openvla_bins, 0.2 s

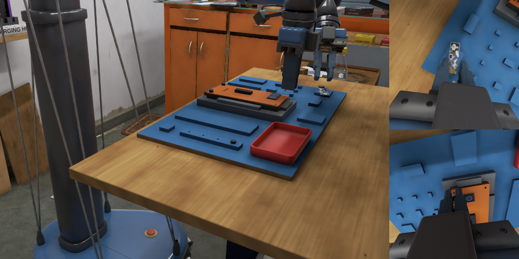R 208 -102 797, -3 91 40, -49 34 -80, 7. L 333 -141 939, -12 97 -20, -98 -9 16, 21. Base. Camera 296, 2 -91 -40

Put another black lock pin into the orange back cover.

129 128 129 128 128 128 1 128 128 128 128 128 128 56 128 128 128
